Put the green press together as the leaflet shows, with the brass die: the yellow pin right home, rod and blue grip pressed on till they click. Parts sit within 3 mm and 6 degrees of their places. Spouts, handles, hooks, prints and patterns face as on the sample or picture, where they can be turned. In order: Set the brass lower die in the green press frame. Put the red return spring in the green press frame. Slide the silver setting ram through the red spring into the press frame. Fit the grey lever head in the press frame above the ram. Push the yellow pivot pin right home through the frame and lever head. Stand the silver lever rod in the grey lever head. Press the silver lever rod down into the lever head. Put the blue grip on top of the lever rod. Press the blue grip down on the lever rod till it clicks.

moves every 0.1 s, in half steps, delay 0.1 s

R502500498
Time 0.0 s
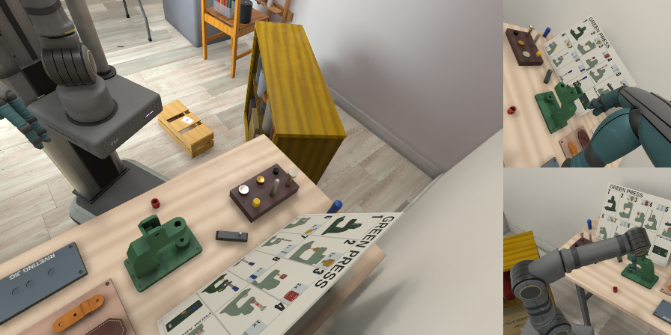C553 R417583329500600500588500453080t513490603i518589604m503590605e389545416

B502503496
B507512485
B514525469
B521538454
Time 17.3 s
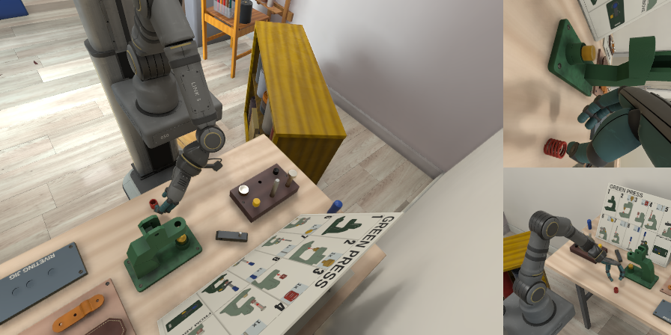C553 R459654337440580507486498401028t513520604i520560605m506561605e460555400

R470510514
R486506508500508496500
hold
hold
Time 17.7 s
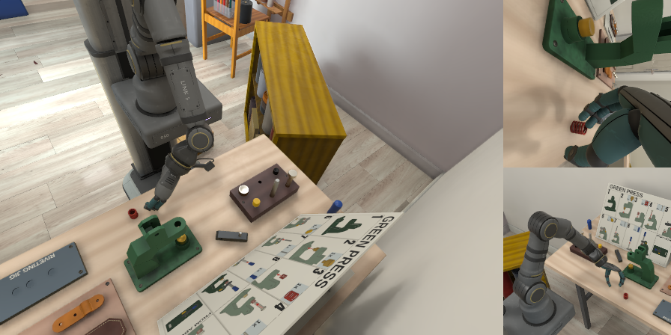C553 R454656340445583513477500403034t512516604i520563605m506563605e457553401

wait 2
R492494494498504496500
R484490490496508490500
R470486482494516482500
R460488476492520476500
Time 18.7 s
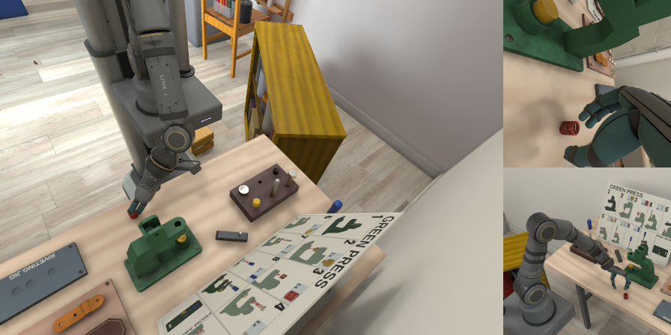C553 R446654334464592514462499408034t512516604i520563605m506563605e452551402

R460506476490520474500
R470508482492516480500
R482506490
hold
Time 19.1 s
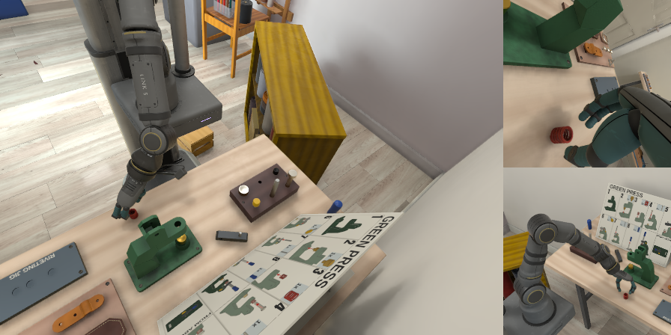C553 R441655331477597512453500412034t512516604i520563605m506563605e449551401

R496502498
hold
hold
hold
R502516500498500498500t500502500i500498500m500498500
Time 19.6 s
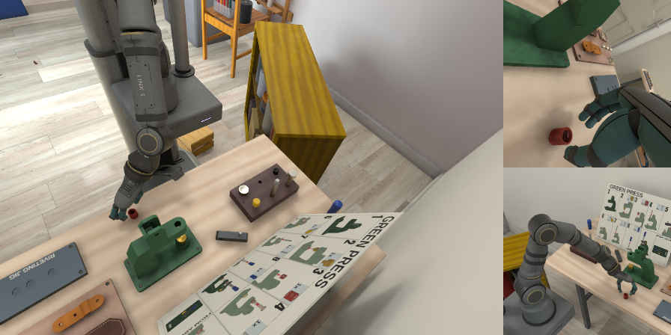C553 R441655331478597512453500412034t512516604i520563605m506563605e449551401

R502530500t501506499m500497499
R502542500t500502500m500498500
R502540500t500506499i500497499m500497499e506516472
R500528500t500499500i500499500m500500501
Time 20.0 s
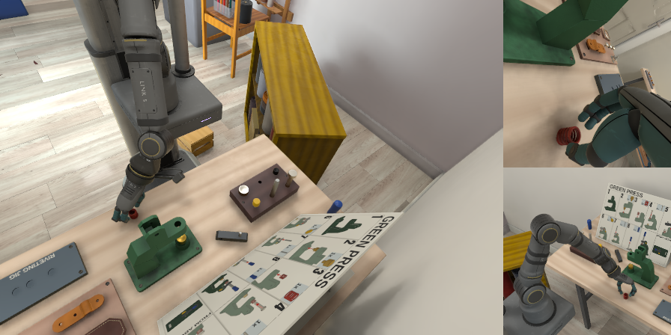C553 R441660331479597512452500412029t513519604i520561605m506560605e450552399

Rm500501500
R500506500t500497501
hold
hold
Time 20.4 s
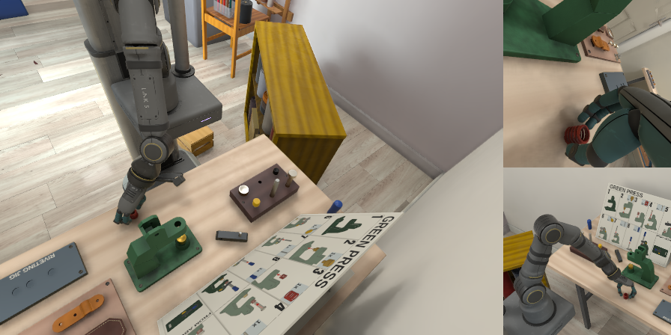C553 R441662331479597511452500412030t513518605i520560605m506561605e451554397

hold
Rt500504500i500498500m500498500
Rt500506500i500495500m500495500
Rt500506500
Rt500505500i500495500m500495500
Rt500505500i500495500m500495500
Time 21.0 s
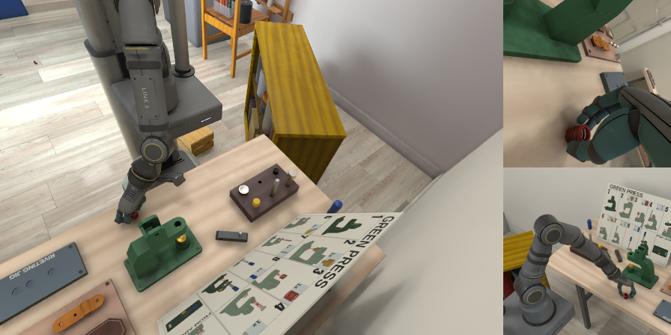C553 R441662331479597511452500412021t513523605i520556605m506557605e451554397

Rt500505500i500495500m500495500
Rt500502499i500499500m499500500
Rt501506498i499499499m500499499
R500496498t501510497i499497499m500497499
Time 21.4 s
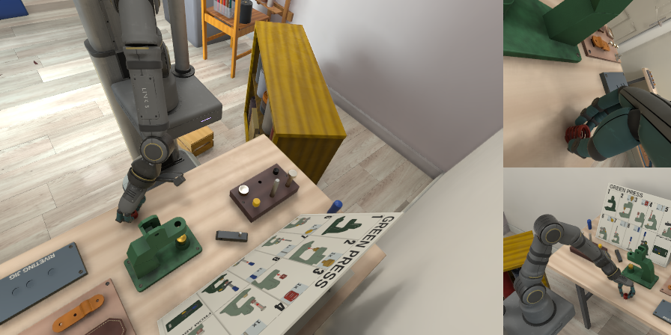C553 R441662331479597511452500412016t513525605i520553606m505554606e451554397

R504482498500496500500t501509498m500496499
R510464498500490500500i500495499
R526442498500478500500t500507498m500495498
R542428499500468500500
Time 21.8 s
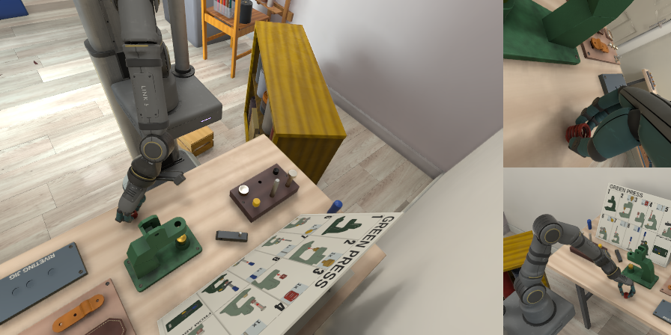C553 R442660331479597511454500411015t513526605i520554606m505554606e450553398

R558418499500458500500m500496498
R570414499500454500500
R576412497500450500500
R582414495500450500500
